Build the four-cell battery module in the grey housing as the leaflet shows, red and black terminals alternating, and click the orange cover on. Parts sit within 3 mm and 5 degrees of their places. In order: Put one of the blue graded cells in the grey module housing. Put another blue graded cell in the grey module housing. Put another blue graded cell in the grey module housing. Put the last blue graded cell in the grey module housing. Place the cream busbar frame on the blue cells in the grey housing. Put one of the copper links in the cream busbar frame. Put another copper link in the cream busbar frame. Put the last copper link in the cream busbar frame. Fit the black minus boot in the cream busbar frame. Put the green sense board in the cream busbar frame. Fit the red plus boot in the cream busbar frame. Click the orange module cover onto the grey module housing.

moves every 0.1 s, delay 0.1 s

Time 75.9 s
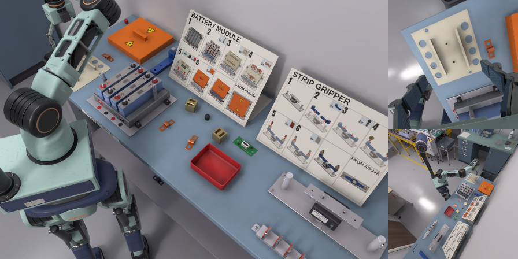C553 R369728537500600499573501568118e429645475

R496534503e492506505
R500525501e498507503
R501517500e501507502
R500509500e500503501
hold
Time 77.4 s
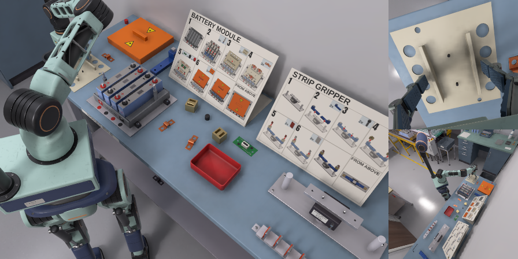C553 R366759539500600500568500574118e422654480

hold
R500500500500500500469
hold
hold
hold
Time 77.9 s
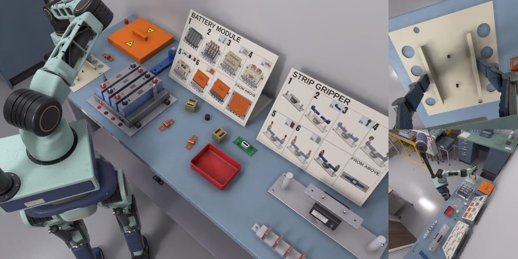C553 R366759539500600500568500574106e422654480

hold
hold
R500498500
R500490500
R500480500
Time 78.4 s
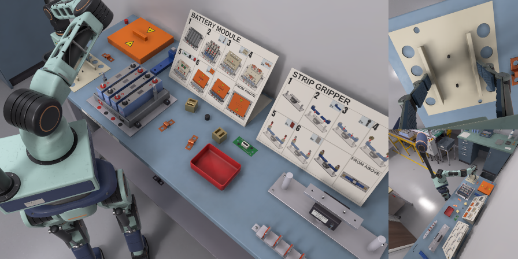C553 R366759539500600500568500574099e422654480

R500472500
R500467500
R500472500
R500481500
R500491500
